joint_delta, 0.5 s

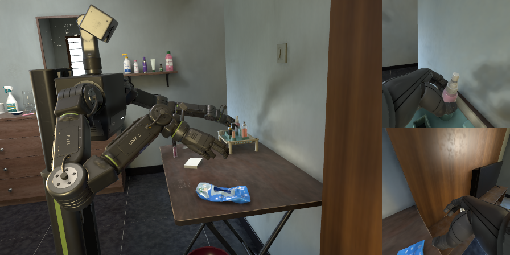R joints 11 53 -9 137 26 -78 102, 496 -252 982, 50 50 -71, 71 -71 0, 56, tips 13 5 104, 20 74 105, 5 73 105, -8 34 55, -18 33 50. L joints 45 58 -50 57 18 -33 129, 646 602 868, 78 -9 -62, -12 -99 -1, 26, tips 14 -18 104, 20 -57 105, 5 -57 105, -9 -36 48, -18 -34 44. Torso joints 692. Base. Camera 472 -1096 1252, -6 97 -22, 100 4 -6

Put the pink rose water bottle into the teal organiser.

R501500500500501499500499t500499500i500500500m500500500r500500500l501500500 L422443701498474478370485t499492498i500503499m500504499r500500500l500500500 B500500500
